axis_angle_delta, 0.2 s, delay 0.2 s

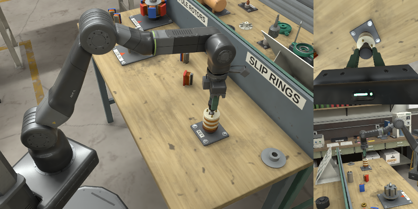R 421 -510 164, 0 0 -100, -87 -48 0, 33. Camera -311 -716 903, 60 37 -71, 48 -88 -4

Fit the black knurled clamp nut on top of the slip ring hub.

position: 0.0 0.1 -1.7; rotation: -0.73 0.69 -0.02 0.2; gripper: 2.8
